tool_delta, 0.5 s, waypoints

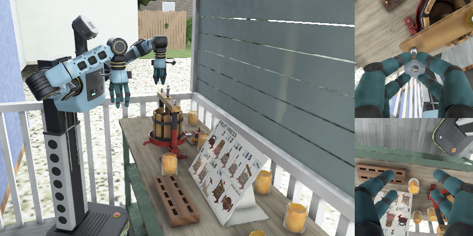R -226 353 1159, 0 100 0, -44 0 90, 57, tips 19 -37 131, 19 37 132, -19 36 131, -19 -36 131. L -90 382 1657, 0 100 0, -20 0 -98, 5, tips 19 11 130, 19 -10 130, -19 -12 130, -19 14 130. Base. Camera 742, 1 34 94, 100 -2 0

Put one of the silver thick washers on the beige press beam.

R499500500500501501501t500499500i500501500m500500500r500500500 L510500522500500500495t499495499i500510495m500511496r500488496 B500500500
